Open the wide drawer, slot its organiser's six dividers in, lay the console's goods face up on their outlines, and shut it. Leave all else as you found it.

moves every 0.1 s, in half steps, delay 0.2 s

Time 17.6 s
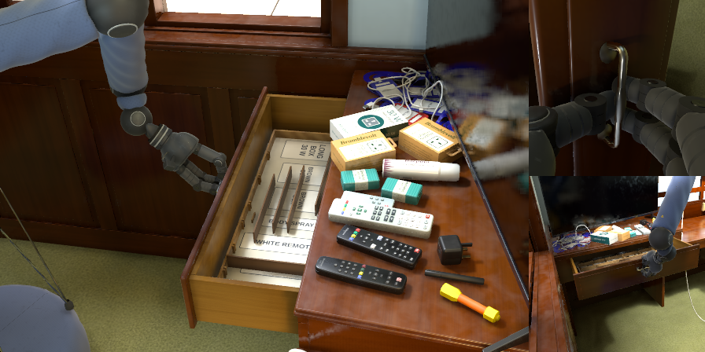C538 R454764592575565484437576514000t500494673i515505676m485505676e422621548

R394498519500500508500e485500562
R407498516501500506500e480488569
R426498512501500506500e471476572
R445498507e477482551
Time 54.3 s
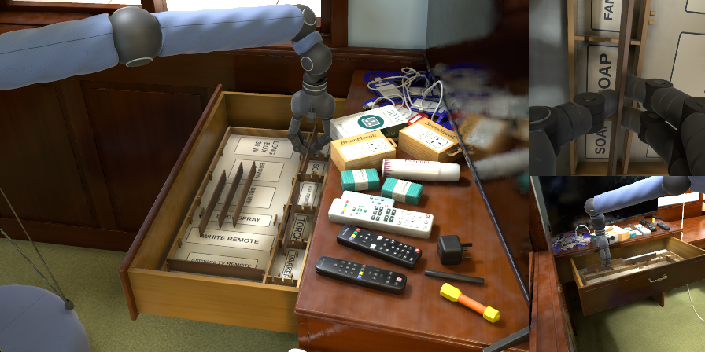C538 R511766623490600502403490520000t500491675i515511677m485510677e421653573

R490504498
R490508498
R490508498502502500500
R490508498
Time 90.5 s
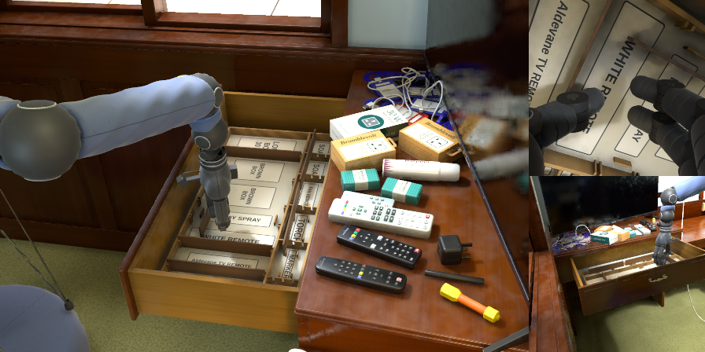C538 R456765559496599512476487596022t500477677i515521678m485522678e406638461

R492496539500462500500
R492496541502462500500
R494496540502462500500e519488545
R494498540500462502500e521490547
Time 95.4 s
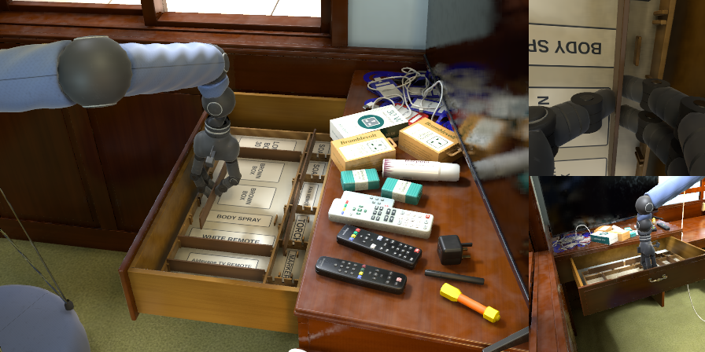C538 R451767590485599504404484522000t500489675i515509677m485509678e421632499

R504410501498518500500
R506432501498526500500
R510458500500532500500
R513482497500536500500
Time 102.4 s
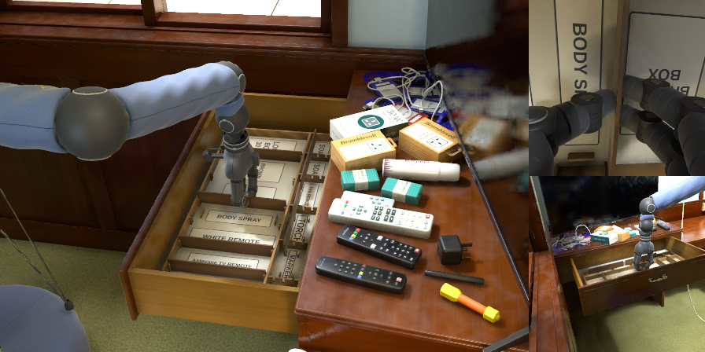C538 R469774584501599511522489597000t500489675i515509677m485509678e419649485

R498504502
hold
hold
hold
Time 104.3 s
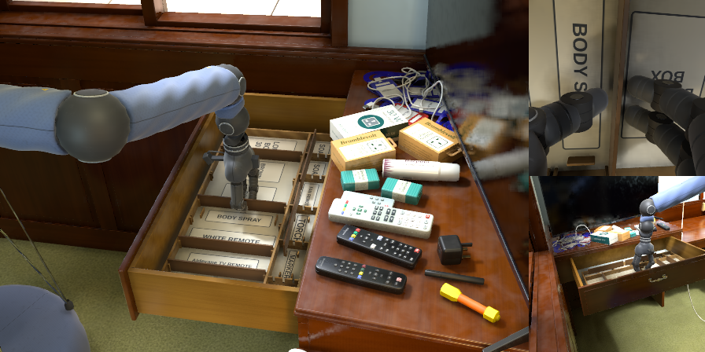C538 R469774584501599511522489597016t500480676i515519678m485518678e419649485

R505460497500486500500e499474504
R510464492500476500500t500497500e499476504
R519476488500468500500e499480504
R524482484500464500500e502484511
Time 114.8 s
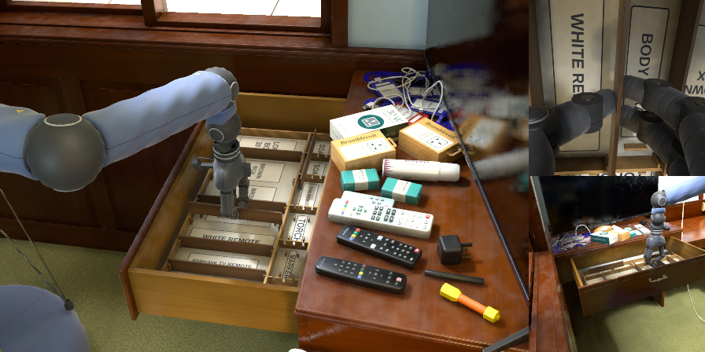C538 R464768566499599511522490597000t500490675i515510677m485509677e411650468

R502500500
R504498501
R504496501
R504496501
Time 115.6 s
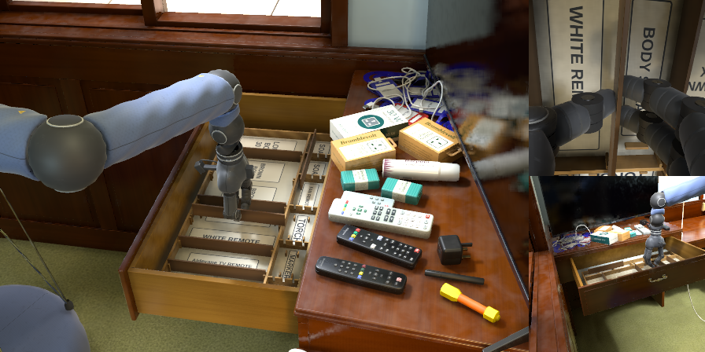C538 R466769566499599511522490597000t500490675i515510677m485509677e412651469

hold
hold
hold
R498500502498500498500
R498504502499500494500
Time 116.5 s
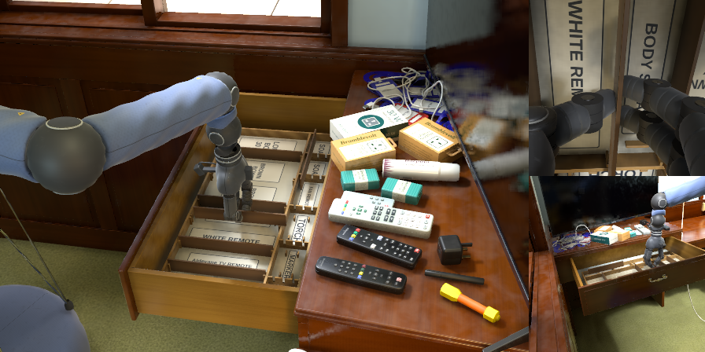C538 R466770566503599510521489597000t500490675i515509677m485509677e411652468

R500508502
R498510500500500500500t500535477i500469482
R498498502
hold
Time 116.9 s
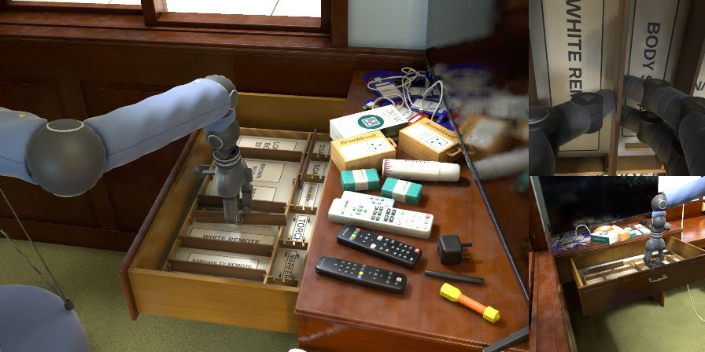C538 R467772566504599510521489597000t500490675i515510678m485509677e411652468

hold
hold
hold
hold
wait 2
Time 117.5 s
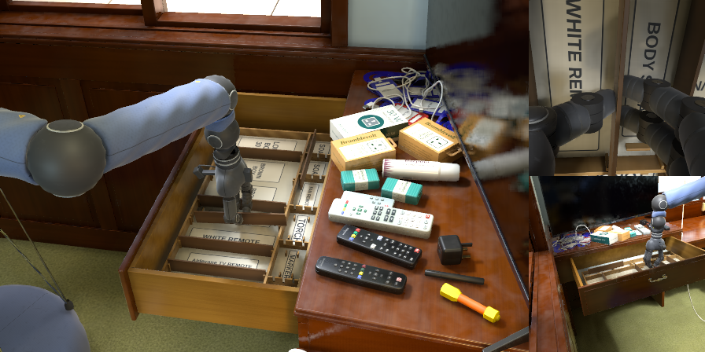C538 R466772566504599510521489597000t500490675i515510678m485509677e411653468

R498496502500502500500
hold
R497496504500502500500
R497498504
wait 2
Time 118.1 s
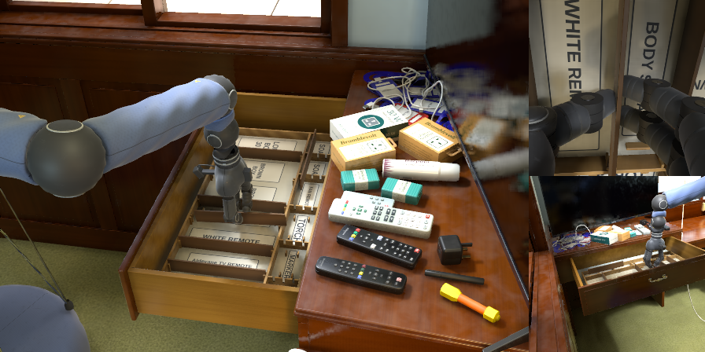C538 R466771566505599510522489597000t500490675i515510678m485509677e411653468

R498500500500498502500
hold
R498502500
R498504502
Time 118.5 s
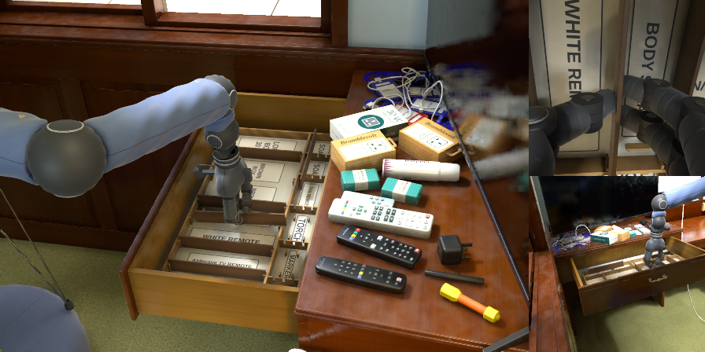C538 R466772566504599510522490597000t500490675i515510678m485509677e411653468

R498508502
R498510502
R498496502
hold
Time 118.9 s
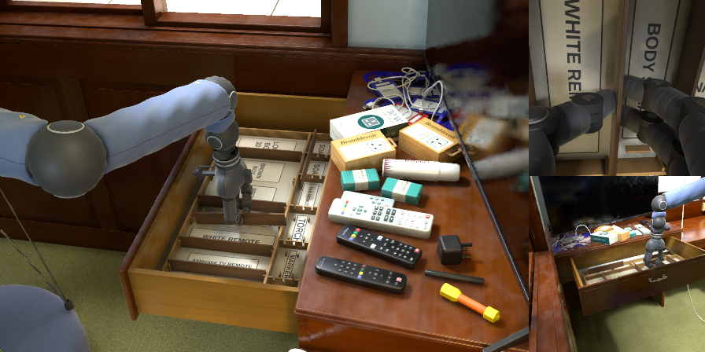C538 R466772566504599510521490597000t500490675i515510678m485509677e411653468

R500498502
hold
hold
hold
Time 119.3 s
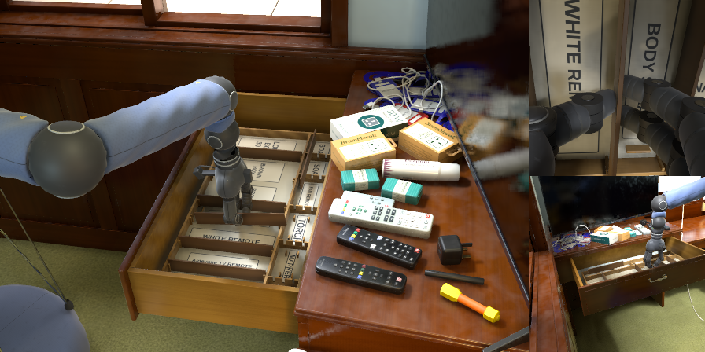C538 R466772566504599510522490597000t500490675i515510678m485509677e411653468

R496488501502502502500
R494476501501502504500
R491468502501500506500
R491468504501500506500
R490470508501500504500
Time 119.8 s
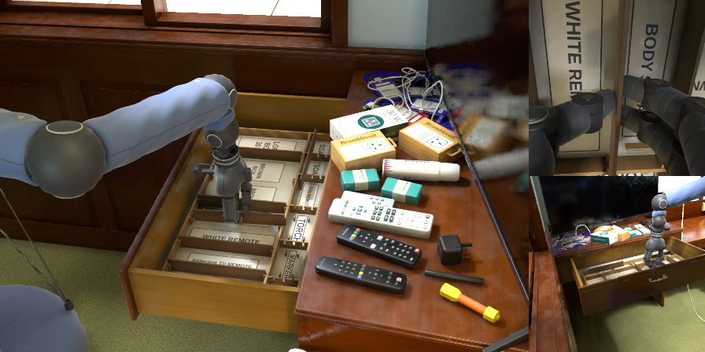C538 R466770566503599510523489597000t500490675i515510677m485509677e411652468

R489474514
R488480520500500498500
R490486520499498496500t500534478
R493490513
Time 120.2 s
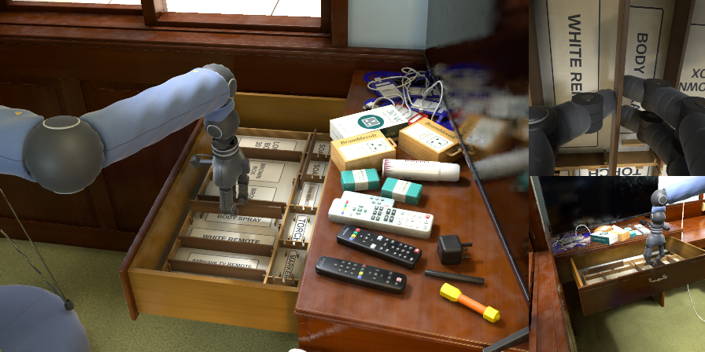C538 R464765567500599511523489597000t500490675i515510677m485509677e411650468

hold
hold
hold
R504502493502500502500
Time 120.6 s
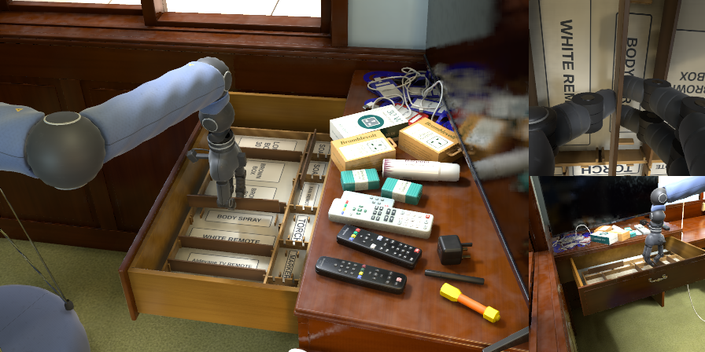C538 R463763570502599511522489597000t500490675i515510677m485509677e412649469

R511504486503502505500
R514506482503502505500
R513504484501500504500
R508502491
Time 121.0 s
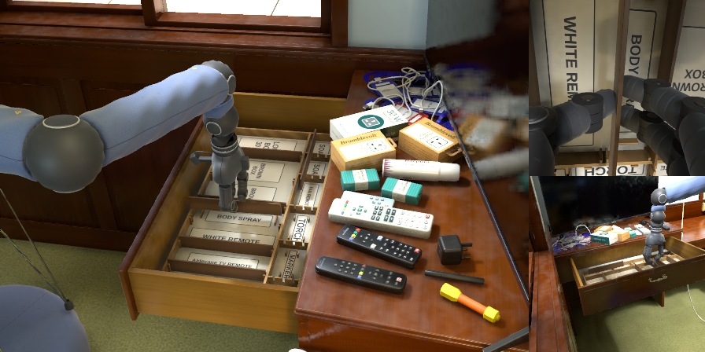C538 R465764568500599512523488597000t500490675i515510677m485509677e411650468

Re502498502
hold
hold
R498496502
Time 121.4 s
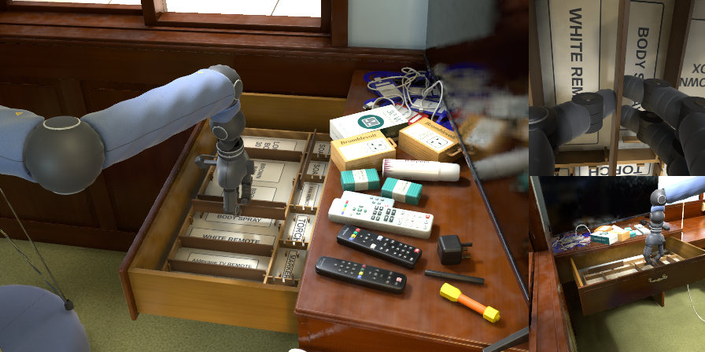C538 R466765566498599512523488597000t500490675i515510677m485509677e411651468

hold
R498498502
R498500502t500534479i500468481
R498502502
R498502502
R498502502
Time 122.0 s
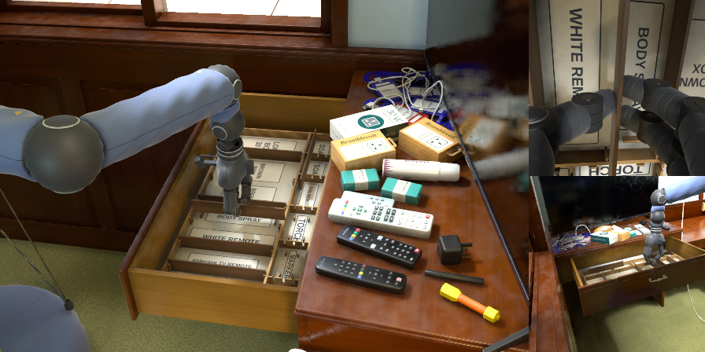C538 R466765566498599512523488597000t500490675i515510677m485509677e411650468

R498502502
R500502502
R500502502
R498502502
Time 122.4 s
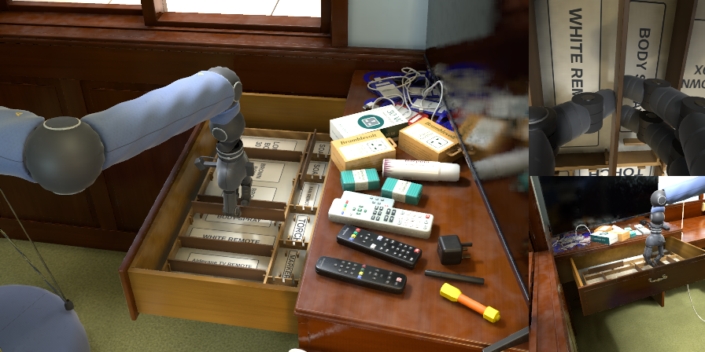C538 R466767566498599512523488597000t500490675i515509677m485509677e411651468

R498502502
R498496502
hold
hold
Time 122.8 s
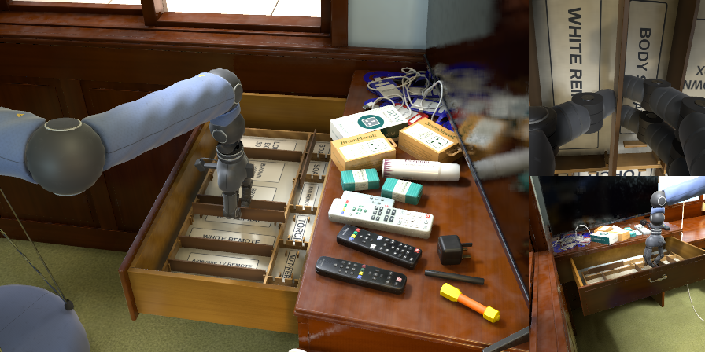C538 R466767566498599512523488597000t500490675i515509677m485509677e411652468

hold
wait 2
R493490503499500504500
R487484502499498506500
R489486504
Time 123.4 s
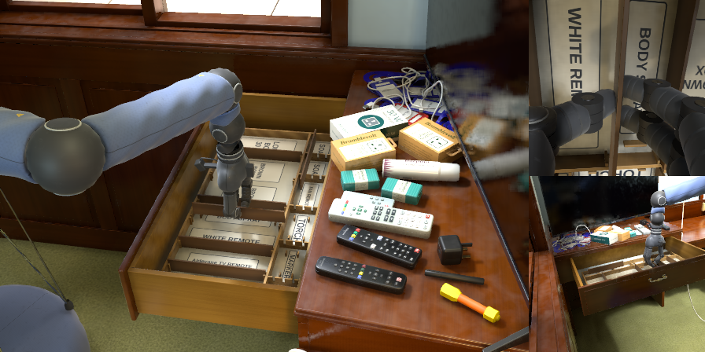C538 R466767566498599512523488597000t500490675i515509677m485509677e411651468

R494494501500500502500
hold
hold
hold
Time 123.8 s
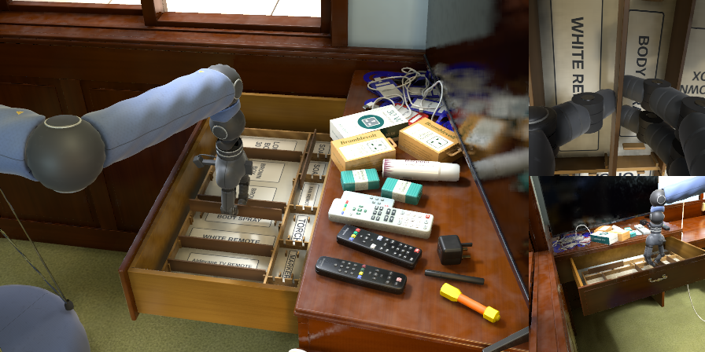C538 R464765566495599512523489597000t500490675i515509677m485509677e411651468

R498498502
R497502504
R497506504
R498508502
R498506502
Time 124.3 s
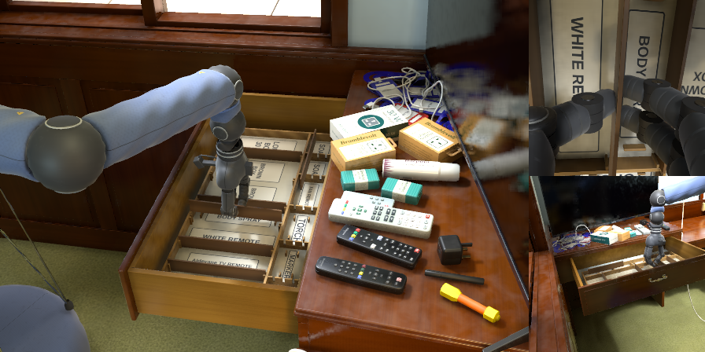C538 R464766567495599512523489597000t500490675i515509677m485509677e411651468

R498504502
R500504500
R502502500
R504500501
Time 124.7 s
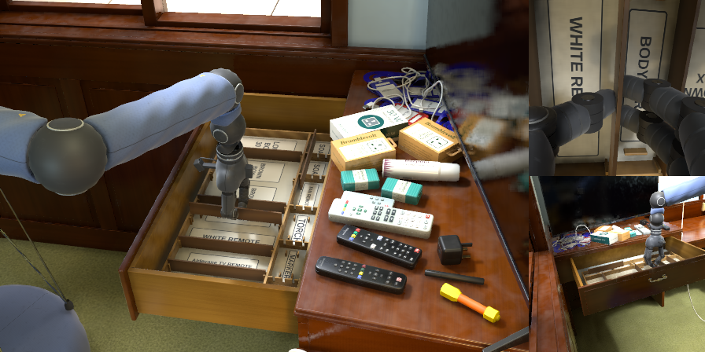C538 R464768566495599512523489597000t500490675i515509677m485509677e412652469

R504498501
R504496501
R502496500
R502496500
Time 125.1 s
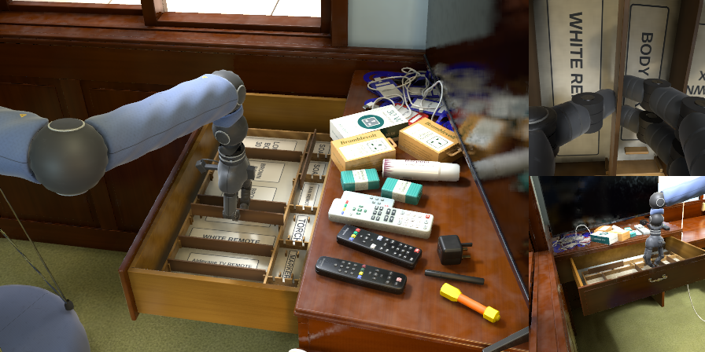C538 R465769566495599512523489597000t500490675i515509677m485509677e412653469

R502498500
R504498501
hold
hold
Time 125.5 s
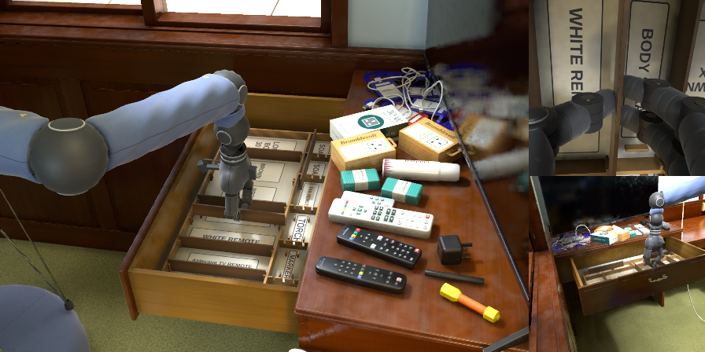C538 R466769566495599512523489597000t500490675i515509677m485509677e412653469

R498496502
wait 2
R498500502500500498500
R496504501499500494500
R494508501499500494500
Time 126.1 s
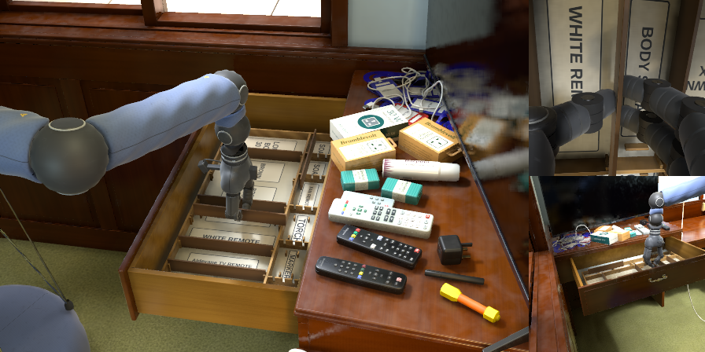C538 R467769566495599512523489597000t500490675i515509677m485509677e412653469

R496508501499500496500
hold
R498502500
R498502500
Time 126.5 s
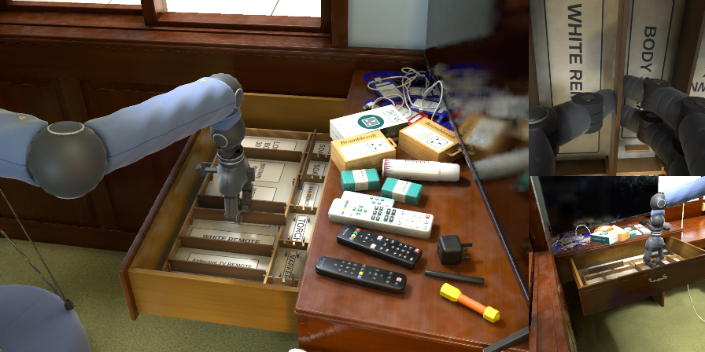C538 R466770566499599511522489597000t500490675i515510677m485509677e411654468

R498502502500500500500
R498502502
R498504502
R498506500
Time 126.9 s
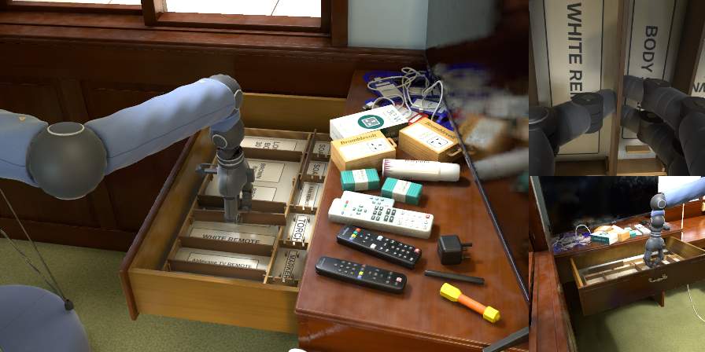C538 R466771566500599511522489597000t500490675i515510677m485509677e411654468

R498508500
R498494502500500500500
hold
R500494502
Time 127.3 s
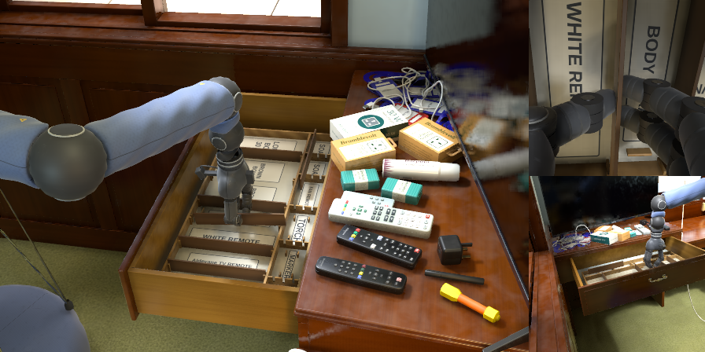C538 R466772566500599511522489597000t500490675i515510677m485509677e411655468

hold
Rt500533480i500467480m500469483
hold
R498496502500500502500
hold
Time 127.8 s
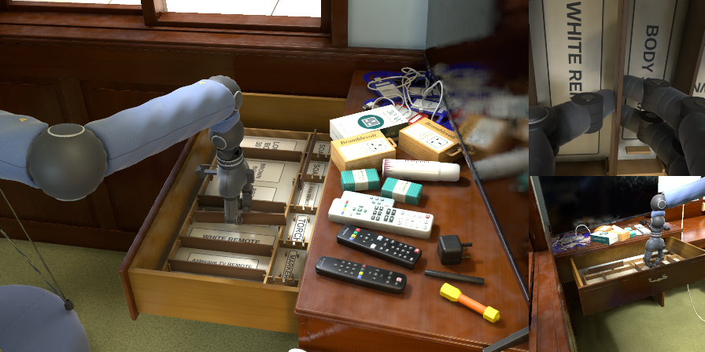C538 R466772566500599511522489597000t500490675i515509677m485509677e411654468

R498498502500502502500
R499498504
R499498504500502500500
hold
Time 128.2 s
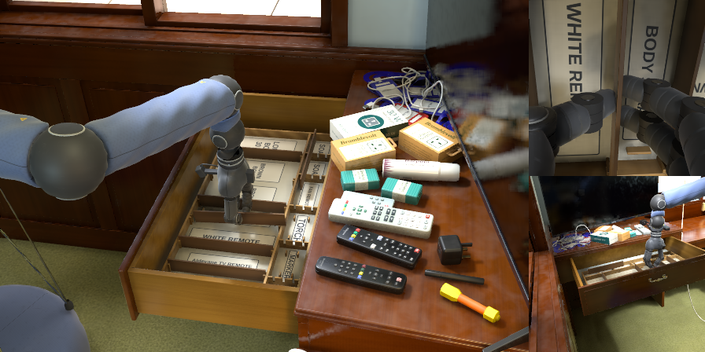C538 R466771566499599511523489597000t500490675i515509677m485509677e412654468

hold
R498500500500498500500
hold
R498500500
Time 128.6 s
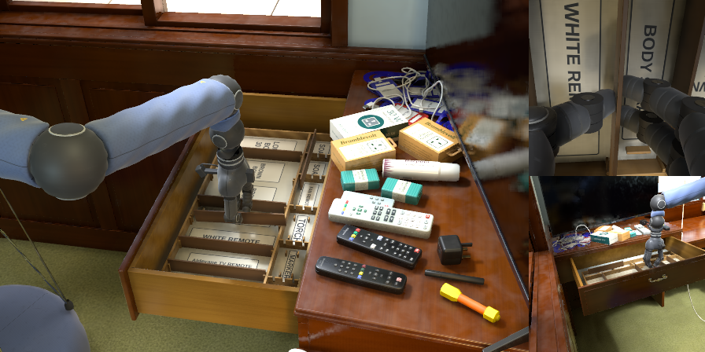C538 R466771566500599511523489597000t500490675i515509677m485509677e412654468

R498502500
R498506502
R498510502
R498498502500500500500
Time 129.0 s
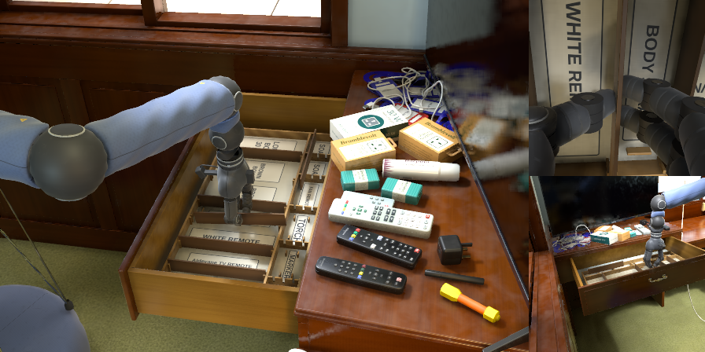C538 R466772566500599511522489597000t500490675i515509677m485509677e411655468

R498496502500500502500
hold
hold
hold
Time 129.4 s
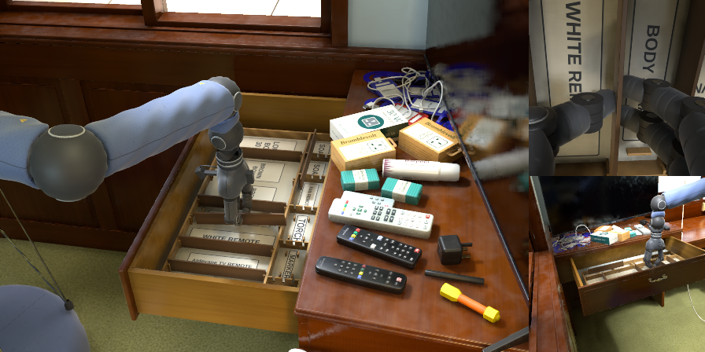C538 R466772566500599511522489597000t500490675i515509677m485509677e411655468

hold
hold
R496488501501500504500
R494478501503500507500
R493470503503502507500
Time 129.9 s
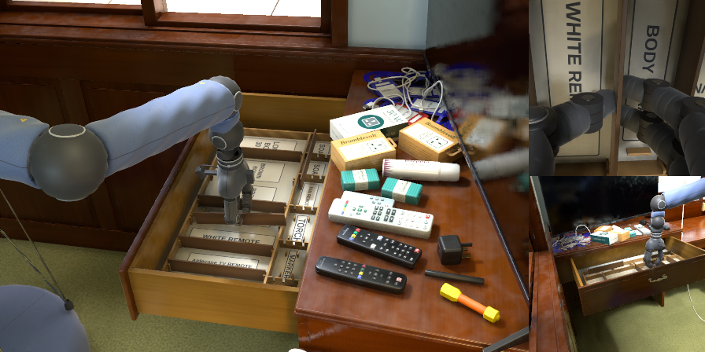C538 R466772566500599511522489597000t500490675i515509677m485509677e412655468

R493470505501502506500
R490470508500500502500
R489474514498500498500
R488480518497500493500
